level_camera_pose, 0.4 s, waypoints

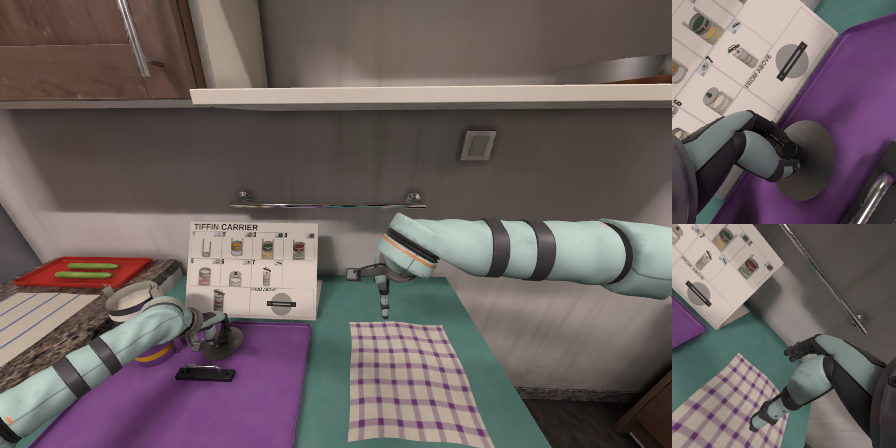R 91 329 351, 0 100 0, 4 0 100, 81, tips 13 -10 103, 18 89 104, 3 90 105. L -318 548 416, 0 100 0, -28 0 -96, 14, tips 13 -25 104, 17 -56 105, 3 -48 104. Base. Camera 575, 0 43 90, 100 1 0
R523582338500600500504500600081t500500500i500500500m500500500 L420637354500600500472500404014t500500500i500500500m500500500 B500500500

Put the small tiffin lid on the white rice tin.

L418627352501600500472500404000t502484495i500513497m501504499
